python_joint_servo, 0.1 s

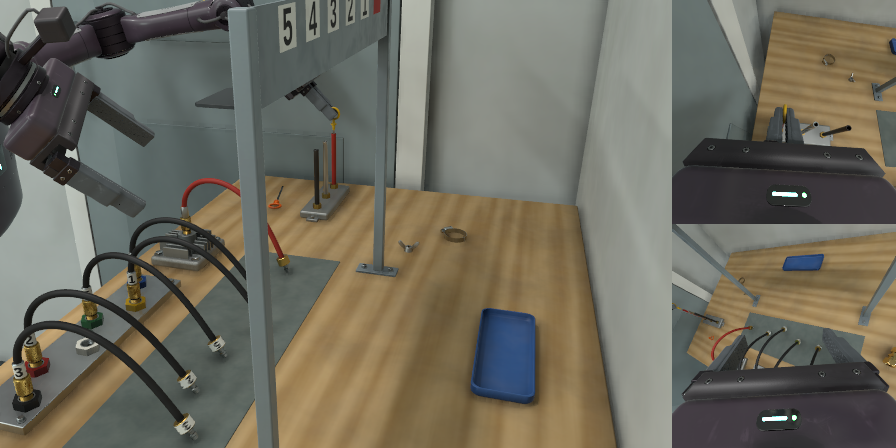R joints 88 118 -34 140 -73 29 -35, 360 -346 283, 72 17 -68, -9 -94 -33, 110. L joints 105 51 -94 79 -54 6 -85, 709 243 180, 62 -33 -71, -47 -88 0, 4. Torso joints 581. Base. Camera 419 -1006 493, 21 89 -40, 97 -24 0
right.servo_j([1.527, 2.063, -0.595, 2.452, -1.275, 0.500, -0.610])
right.gripper.move(0.110)
left.servo_j([1.831, 0.888, -1.633, 1.373, -0.948, 0.110, -1.491])
left.gripper.move(0.004)
torso.move(0.581)
base.move(0.000, 0.000, 0.000)

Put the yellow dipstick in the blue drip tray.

right.servo_j([1.530, 2.066, -0.600, 2.454, -1.272, 0.500, -0.611])
left.servo_j([1.907, 0.855, -1.630, 1.325, -1.019, 0.149, -1.486])
left.gripper.move(0.000)
torso.move(0.582)
